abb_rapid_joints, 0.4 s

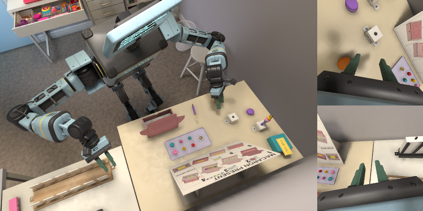R joints 137 84 -91 129 -116 65 51, 531 -380 961, 73 1 -68, 0 -100 -2, 28. L joints 84 58 -49 120 -128 82 79, 559 288 822, 54 -6 -84, 38 -88 31, 53. Torso joints 304. Base. Camera 800 -256 1752, -42 24 -87, 58 81 -6
T_ROB_R: MoveAbsJ [136.8,83.7,-91.1,128.8,-115.9,65.3,51.4], vmax, fine, tool0;
T_ROB_R: g_MoveTo 27.8;
T_ROB_L: MoveAbsJ [83.5,57.7,-48.6,120.0,-128.0,81.6,79.1], vmax, fine, tool0;
T_ROB_L: g_MoveTo 53.2;
Set_torso [303.8];
Set_base [0.0,0.0,0.0];

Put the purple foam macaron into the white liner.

T_ROB_R: MoveAbsJ [136.9,83.7,-91.0,128.8,-115.8,65.4,51.4], vmax, fine, tool0;
T_ROB_L: MoveAbsJ [81.3,64.0,-51.4,114.4,-138.3,66.0,65.2], vmax, fine, tool0;
Set_base [-0.1,-0.1,0.0];
